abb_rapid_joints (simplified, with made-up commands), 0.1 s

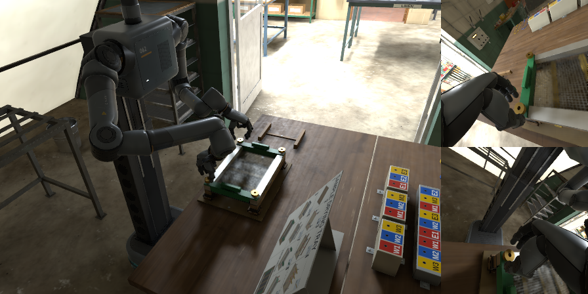R joints 36 52 -56 107 95 -87 -96, 394 -144 119, 0 0 -100, -85 52 0, 39, tips 17 19 123, 26 74 125, 6 75 125, -13 40 67. L joints -15 14 -42 118 -35 -88 75, 396 148 118, 0 0 -100, -80 -60 0, 39, tips 17 -19 124, 26 -74 125, 6 -74 125, -13 -41 67. Torso joints 818. Base. Camera 917 -932 893, -41 71 -57, 88 46 -6
T_ROB_R: MoveAbsJ [35.5,51.6,-55.5,106.8,95.0,-87.4,-95.8], v10, fine, tool0;
T_ROB_R: g_MoveTo 38.5;
T_ROB_R: Set_thumb [17.0,19.4,123.3];
T_ROB_R: Set_index [26.0,74.2,124.6];
T_ROB_R: Set_middle [5.6,74.6,124.9];
T_ROB_R: Set_ring [-13.1,40.3,66.9];
T_ROB_L: MoveAbsJ [-15.1,14.4,-41.9,118.3,-34.8,-88.3,74.6], v10, fine, tool0;
T_ROB_L: g_MoveTo 38.6;
T_ROB_L: Set_thumb [16.9,-19.0,123.8];
T_ROB_L: Set_index [26.0,-73.9,124.8];
T_ROB_L: Set_middle [5.6,-74.3,124.8];
T_ROB_L: Set_ring [-13.1,-40.5,66.6];
Set_torso [817.5];
Set_base [0.0,0.0,0.0];

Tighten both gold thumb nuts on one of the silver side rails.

T_ROB_R: MoveAbsJ [34.9,50.8,-56.2,105.4,93.8,-86.5,-96.8], v80, fine, tool0;
T_ROB_R: g_MoveTo 31.3;
T_ROB_R: Set_thumb [17.0,24.4,123.3];
T_ROB_R: Set_index [25.5,68.7,124.6];
T_ROB_R: Set_middle [5.6,68.0,124.4];
T_ROB_R: Set_ring [-13.2,39.8,66.5];
T_ROB_L: MoveAbsJ [-15.5,14.5,-41.9,116.6,-35.0,-86.5,75.8], v100, fine, tool0;
T_ROB_L: g_MoveTo 30.7;
T_ROB_L: Set_thumb [16.9,-25.0,123.8];
T_ROB_L: Set_index [25.5,-67.9,124.8];
T_ROB_L: Set_middle [5.6,-68.3,124.8];
T_ROB_L: Set_ring [-13.2,-40.5,66.7];
Set_base [0.1,0.0,0.0];
